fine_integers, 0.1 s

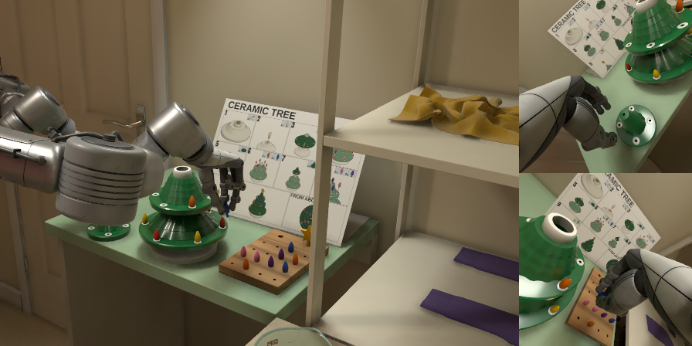R 679 -266 145, 14 -12 -98, 93 34 9, 4, tips 16 36 134, 26 55 135, 6 58 135, -11 46 63. L 515 46 109, 1 0 -100, -100 0 -1, 44, tips 14 -21 134, 25 -81 135, 7 -81 135, -11 -44 71. Base. Camera 86 -1229 655, 54 76 -36, 82 -57 2
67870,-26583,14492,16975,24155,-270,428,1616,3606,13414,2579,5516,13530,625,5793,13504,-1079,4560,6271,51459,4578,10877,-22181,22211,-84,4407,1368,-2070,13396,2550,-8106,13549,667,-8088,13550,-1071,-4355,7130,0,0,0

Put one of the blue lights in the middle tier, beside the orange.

68235,-22393,17074,15620,25156,-157,0,1616,4106,13314,2491,5167,13352,690,5498,13372,-1078,4583,6190,51488,4597,10893,-22182,22215,-97,4408,1370,-2025,13381,2547,-8113,13547,673,-8112,13546,-1069,-4355,7139,-6,6,0
